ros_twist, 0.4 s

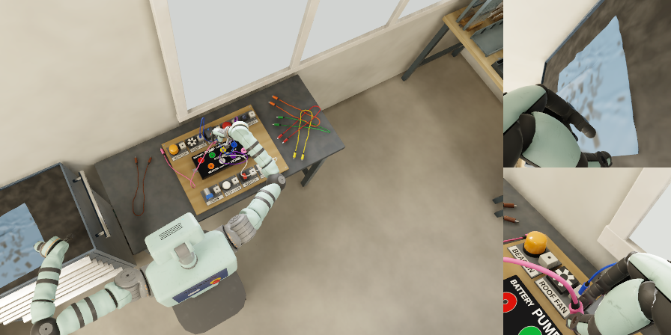R 527 -352 974, -12 30 -95, 95 32 -1, 1, tips 13 30 104, 14 49 106, 5 38 53. L 360 499 1062, -16 20 -97, -77 -64 0, 10, tips 13 -24 104, 13 -56 105, 5 -36 62. Base. Camera -149 -45 2694, 26 -22 -94, -48 -88 7

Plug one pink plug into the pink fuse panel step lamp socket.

right_twist: {linear: {x: -0.104, y: -0.224, z: -0.007}, angular: {x: 0.71, y: 0.21, z: -0.20}}
right_gripper: {position: 0.000}
right_thumb: {thumb_x: 0.000, thumb_y: 0.000, thumb_z: 0.000}
right_index: {index_x: 0.000, index_y: 0.000, index_z: 0.000}
right_middle: {middle_x: 0.000, middle_y: 0.000, middle_z: 0.000}
left_twist: {linear: {x: 0.000, y: -0.001, z: 0.000}, angular: {x: 0.00, y: 0.00, z: 0.00}}
left_gripper: {position: 0.010}
left_thumb: {thumb_x: 0.000, thumb_y: 0.000, thumb_z: 0.000}
left_index: {index_x: 0.000, index_y: 0.000, index_z: 0.000}
left_middle: {middle_x: 0.000, middle_y: 0.000, middle_z: 0.000}
cmd_vel: {linear: {x: 0.000, y: 0.000}, angular: {z: 0.000}}
